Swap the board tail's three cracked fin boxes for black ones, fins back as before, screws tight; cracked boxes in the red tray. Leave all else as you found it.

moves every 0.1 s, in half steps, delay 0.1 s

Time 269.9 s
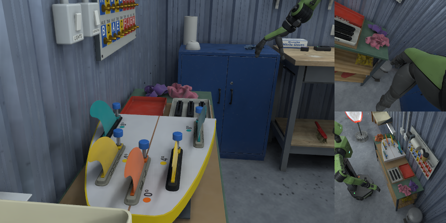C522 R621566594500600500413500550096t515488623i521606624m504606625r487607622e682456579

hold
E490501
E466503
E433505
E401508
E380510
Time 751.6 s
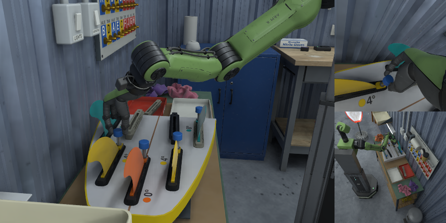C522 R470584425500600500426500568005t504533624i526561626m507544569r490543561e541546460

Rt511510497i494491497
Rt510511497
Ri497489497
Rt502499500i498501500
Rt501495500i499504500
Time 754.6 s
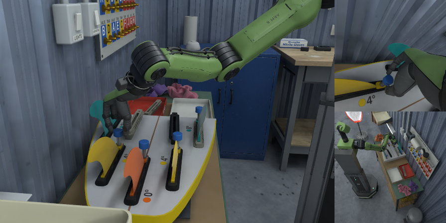C522 R470584425500600500426500568014t507526624i524567625m507544569r490543561e541546460

Rt501509500i499492499
Rt508511499i495489498
Rt509511498i494489497
Rt509506499i495492497
Rt509506499i495493497
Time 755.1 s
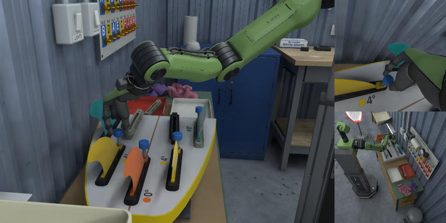C522 R470584425500600500426500568001t502536624i529559626m507544569r490543561e541546460

Rt510506499i494493497
Rt511507498i494493497
Rt511507498i494492497
Rt511508497i494491496
Rt511510497i495490497
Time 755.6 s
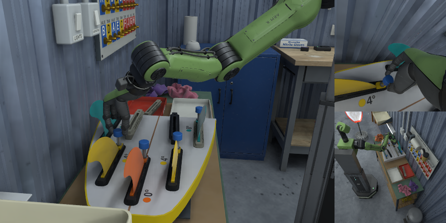C522 R470584425500600500426500568007t507531624i523563626m507544569r490543561e541546460

Ri496490497
Rt508512497
Rt503498500i498502500
Rt501495500i499504500
Rt499496499i501504499
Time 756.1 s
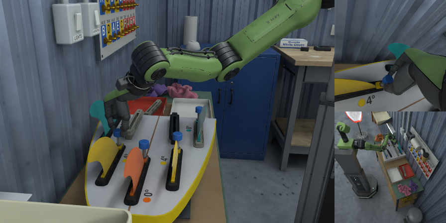C522 R470584425500600500426500568011t515529625i516565626m507544569r490543561e541546461

Rt494498499i506502499
Rt488502500i511498500
Rt485506500i513494500
Rt490508500i510493500
Rt498509500i503492500
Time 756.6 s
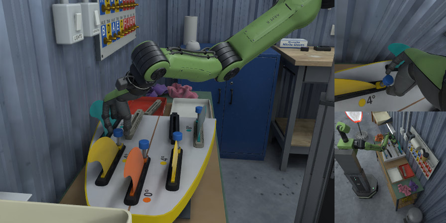C522 R470584425500600500426500568011t501529624i529565625m507544569r490543561e541546460

Rt505511499i496490498
Rt509511499i493488497
Rt509506500i494492498
Rt509506499
Rt510506499i495493497
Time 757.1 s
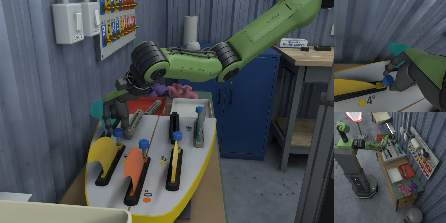C522 R470584425500600500426500568001t502535624i528559626m507544569r490543561e541546460

Rt511507498i495492496
Ri494492496
Rt511508497i494492496
Rt511509497i494491497
Rt510510497i495490497
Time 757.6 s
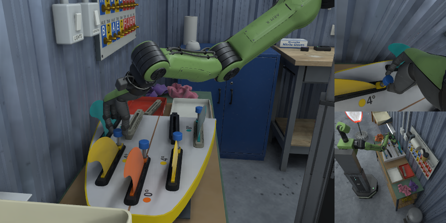C522 R470584425500600500426500568008t508531625i522563626m507544569r490543561e541546460

Rt508511497
Rt503499500i498501500
Rt501496500i499503500
Rt501495500i500504500
Rt497497500i504503500
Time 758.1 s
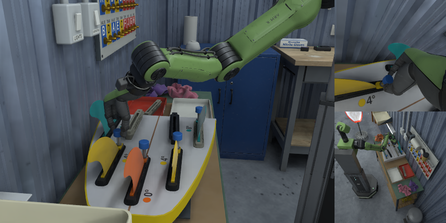C522 R470584425500600500426500568013t515528625i515567626m507544569r490543561e541546460

Rt490501500i509500500
Rt485505500i513495500
Rt487507500i512493500
Rt494508499i505492499
Rt503510499i498491498
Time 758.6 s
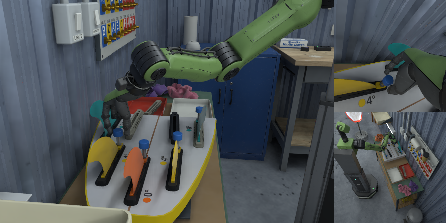C522 R470584425500600500426500568011t500529625i529565626m507544569r490543561e541546460

Rt508512498i494489497
Rt510507500
Ri495492498
Rt509505499i495493498
Rt509506498i494493497
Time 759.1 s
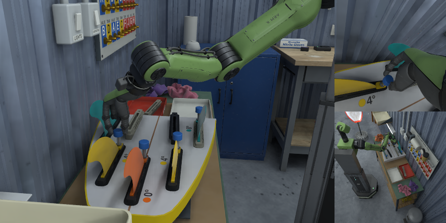C522 R470584425500600500426500568001t503535625i528559625m507544569r490543561e541546460

Rt510506498i494492497
Rt511507497i494492496
Rt511509497i495491497
Rt510510497i495490497
Rt508511497i496490497
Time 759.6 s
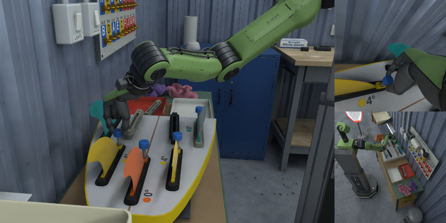C522 R470584425500600500426500568009t511530624i520564626m507544569r490543561e541546461

Rt504500500i497500500
Rt502498500i499503500
Rt501496500i499505500
Rt499497499i502503499
Rt493499500i507501500
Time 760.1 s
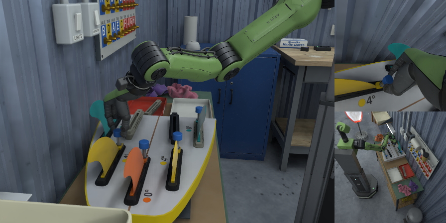C522 R470584425500600500426500568014t515527625i515568626m507544569r490543561e541546461

Rt487503500i512497500
Rt485506500i513493500
Rt491508500i508492500
Rt499509499i501492499
Rt507511499i495490498
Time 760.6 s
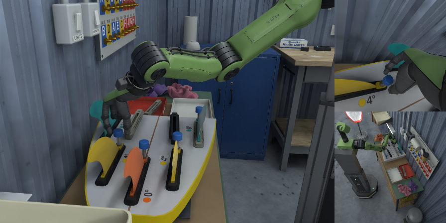C522 R470584425500600500426500568008t499530625i530563626m507544569r490543561e541546460

Rt509511499i494489497
Rt509506500i495492498
Rt510506499
Rt510506499i495493497
Rt510506498i494492496
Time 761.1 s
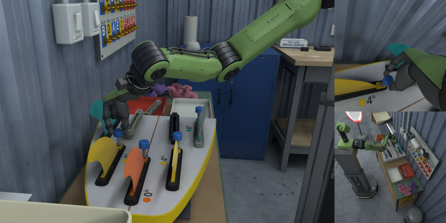C522 R470584425500600500426500568002t503535625i527560626m507544569r490543561e541546460

Rt511507497i493492496
Rt512508497i494491496
Rt511509497i495491497
Rt510511497i496490497
hold
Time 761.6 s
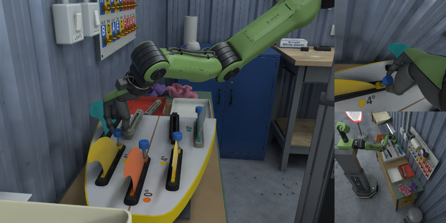C522 R470584425500600500426500568010t512529624i518564626m507544569r490543561e541546461

Rt503499500i498501500
Rt501496500i499504500
Rt500496500i500504500
Rt496497500i505502500
Rt489501500i510499500
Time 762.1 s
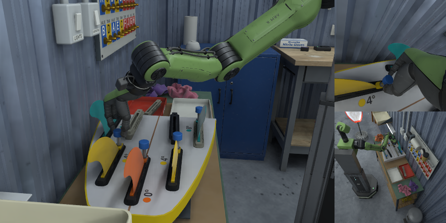C522 R470584425500600500426500568016t514526625i516568626m507544569r490543561e541546460

Rt486505500i514495500
Rt488507500i511493500
Rt496509499i504492499
Rt504511499i497490498
Rt509512499i494489497
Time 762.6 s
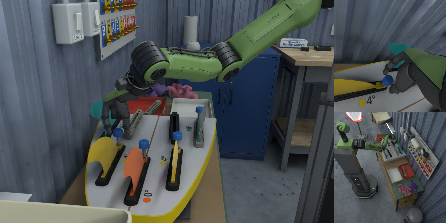C522 R470584425500600500426500568003t500534624i530560625m507544569r490543561e541546460

Rt510507500
Ri495493498
Rt510506499i495493498
Rt510506498i494493497
Rt511506497i494492496
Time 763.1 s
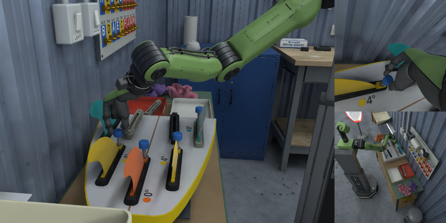C522 R470584425500600500426500568003t504534625i527560626m507544569r490543561e541546460

Rt511507497i493492496
Rt512509497i494491497
Ri495490497
Rt509511497i497489497
Rt503500500i497500500
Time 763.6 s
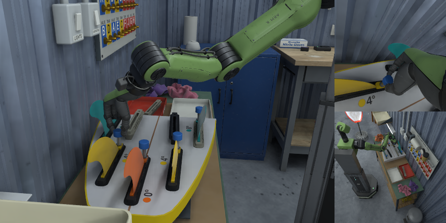C522 R470584425500600500426500568010t512530624i518564626m507544569r490543561e541546461

Rt501497500i498503500
Rt501495500i499504500
Rt498497499i503503499
Rt492500500i509500500
Rt486504500i513496500
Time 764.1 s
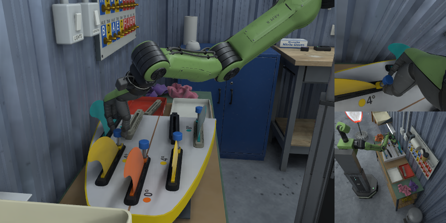C522 R470584425500600500426500568016t515525624i516568626m507544569r490543561e541546460

Rt486507500i512493500
Rt493508500i507493500
Rt501509500i499492499
Rt508511499i495489498
Rt509511498i494489497
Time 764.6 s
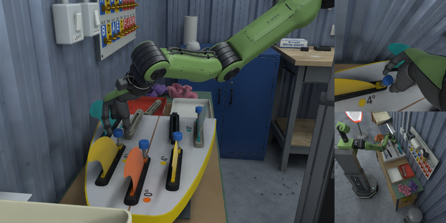C522 R470584425500600500426500568003t500534625i530560626m507544569r490543561e541546460

Rt509506499i495492497
Rt510506499i495493497
Rt510506499i494493497
Rt511507498i494493497
Rt512507498i494492497
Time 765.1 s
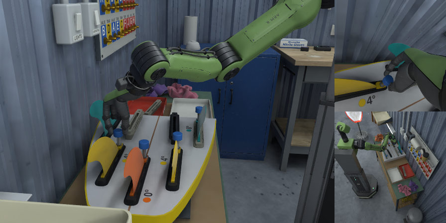C522 R470584425500600500426500568004t504533624i526561626m507544569r490543561e541546460

Rt511509497i494491496
Rt511510497i495490497
Ri496490497
Rt508512497
Rt504508497i499492497
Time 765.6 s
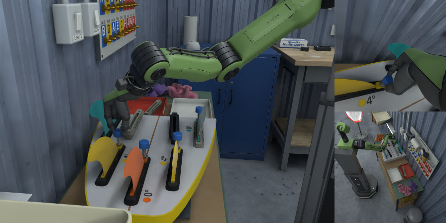C522 R470584425500600500426500568010t512530625i517564626m507544569r490543561e541546461

Rt502500499i499500499
Rt502495500i499505500
Rt502496500
hold
hold
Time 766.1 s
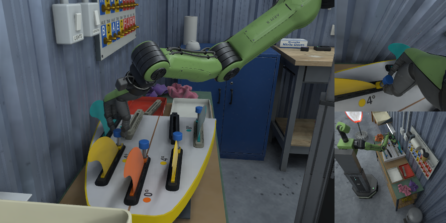C522 R470584425500600500426500568016t515525624i515569626m507544569r490543561e541546460

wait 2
Rm500500502r500499502
Rm499499504r500498504
Rr500498504
Rt499504500i500493499m500500503r500499503
hold
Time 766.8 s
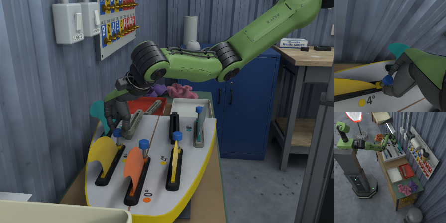C522 R470584425500600500426500568015t515525624i515568626m506543573r490540566e541546460

Rt500504500i500494500
Rt500504500i500501500
Rt501502499i501497499
Rt501506499i501492498m500500498r500500498
Rt501508498i502489497m500500497r500500497
Rm500500497r500500497
Rt500509497i501489497m500500497r500500497
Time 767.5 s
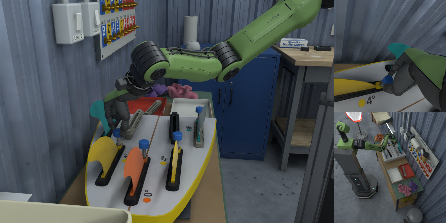C522 R470584425500600500426500568010t515529624i516565625m507544572r490540564e541546460

Rt501509498m500500497r500500497
Rm500500497r500500497
Rm500500497r500500497
hold
Rm500500497r500501497
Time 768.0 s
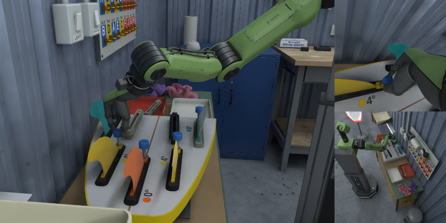C522 R470584425500600500426500568010t515529624i515565625m507544567r490540559e541546460

hold
hold
Rm500501498r500501499
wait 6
Rt501506498i501494498m500500501r500500501
Rt500496500i500504500m500500502r500499502
Rt498495500i501505500m500500503r500499503
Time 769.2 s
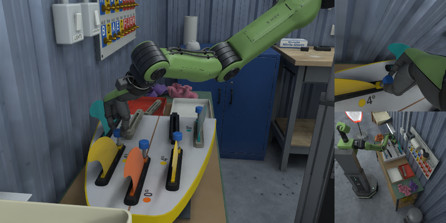C522 R470584425500600500426500568012t515528624i515566625m507545564r490542557e541546460

Rt494497500i506503500
Rt488502500i512498500m500500502r500500502
Rt486506500i514494500m500500502
Rt490508500i510492500r500500501
Rt498509500i502492499m500500502r500500501
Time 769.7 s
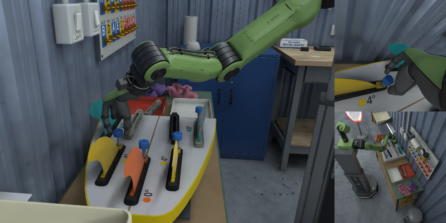C522 R470584425500600500426500568011t501529624i529565625m507545567r490541560e541546460

Rt505510499i495490498r500500501
Rt509511499i493489497r500500501
Rt510506500i495492498
Rr500500501
Rt509505499i495493497
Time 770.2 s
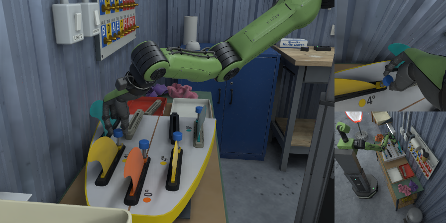C522 R470584425500600500426500568001t503536624i528559625m507545569r490541561e541546460

Rt510505499i494493497m500500501
Rt511505498i494493497
Rt512507498i494492497
Rt512508497i494492496
Rt512509497i495491496
